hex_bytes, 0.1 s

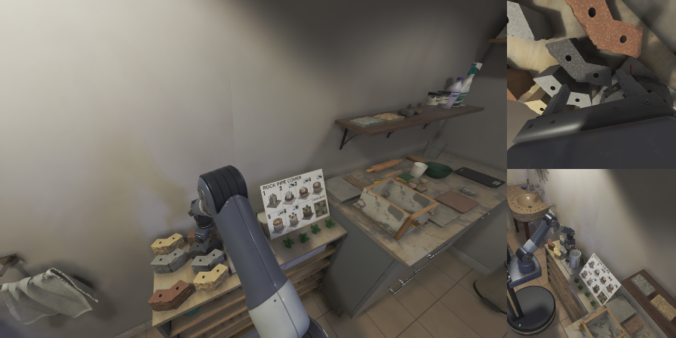R -209 723 497, -1 100 1, 27 -1 96, 89. Base. Camera 829, 0 54 84, 100 0 0

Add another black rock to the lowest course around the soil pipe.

80B804831800800800307800800800
